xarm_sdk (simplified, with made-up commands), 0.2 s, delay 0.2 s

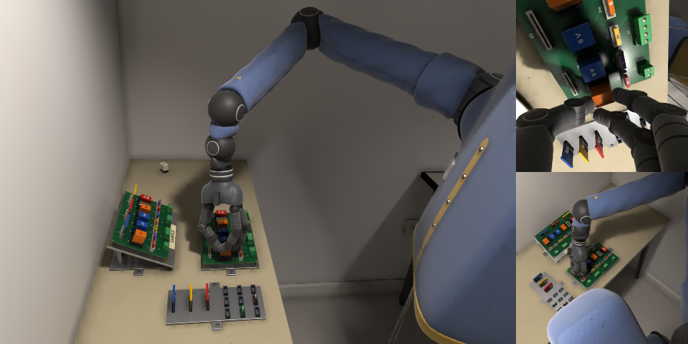R 626 -43 70, -17 23 -96, -98 -9 15, 8, tips 0 -20 176, 15 22 179, -15 -1 174. Base. Camera 312 745 748, 25 -84 -47, -94 -32 7
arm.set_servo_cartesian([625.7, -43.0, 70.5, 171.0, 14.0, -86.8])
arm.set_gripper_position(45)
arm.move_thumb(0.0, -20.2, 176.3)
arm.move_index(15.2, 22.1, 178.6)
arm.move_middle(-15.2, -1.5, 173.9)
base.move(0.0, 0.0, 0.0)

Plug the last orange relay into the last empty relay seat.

arm.set_servo_cartesian([626.8, -43.2, 65.9, 171.0, 14.0, -86.8])
arm.set_gripper_position(0)
arm.move_thumb(0.0, 7.1, 163.5)
arm.move_index(15.2, -9.6, 164.5)
arm.move_middle(-15.2, -12.3, 168.5)
